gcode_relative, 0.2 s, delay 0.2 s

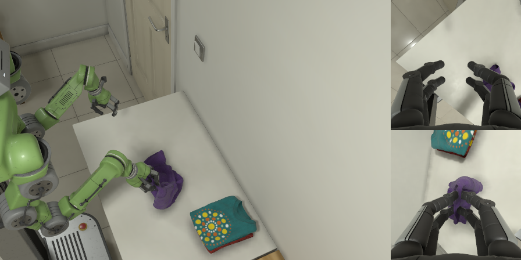R 457 -178 216, 55 1 -84, -78 -34 -52, 0, tips 18 0 146, 18 10 147, -18 8 148, -18 -7 149. L 417 263 180, 26 0 -97, 74 -64 20, 44, tips 18 30 146, 18 -30 147, -18 -30 147, -18 30 147. Base. Camera 181 -985 1658, 29 53 -79, 90 -43 5

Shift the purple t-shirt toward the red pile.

T1 G91 G1 X-5.4 Y-19.1 Z-20.3 A0.3 B3.8 C-0.1 S0.0
T2 G91 G1 X0.0 Y0.0 Z0.0 A0.0 B0.0 C0.0 S44.2
